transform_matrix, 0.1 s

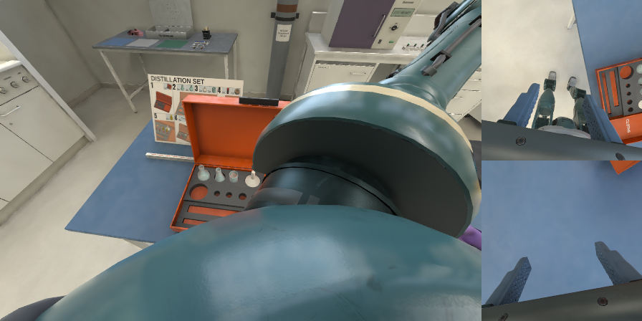R -45 -707 143, -4 26 -97, 100 5 -2, 90. L 360 104 434, 9 1 -100, 0 -100 -1, 60. Base. Head -55 50. Camera 73 -63 571, 37 -53 -77, -82 -57 0
right matrix: -0.047 0.998 -0.036 -0.045 0.965 0.055 0.256 -0.707 0.257 -0.023 -0.966 0.143; gripper: 0.090
left matrix: 0.996 -0.003 0.089 0.360 -0.004 -1.000 0.008 0.104 0.089 -0.008 -0.996 0.434; gripper: 0.060
base: 0.000 0.000 0.000
head: -0.959 0.872

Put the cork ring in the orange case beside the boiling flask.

right matrix: -0.045 0.998 -0.036 -0.045 0.965 0.053 0.255 -0.707 0.257 -0.023 -0.966 0.143
left matrix: 0.996 -0.003 0.089 0.360 -0.004 -1.000 0.008 0.104 0.089 -0.008 -0.996 0.433
base: 0.002 0.001 0.000
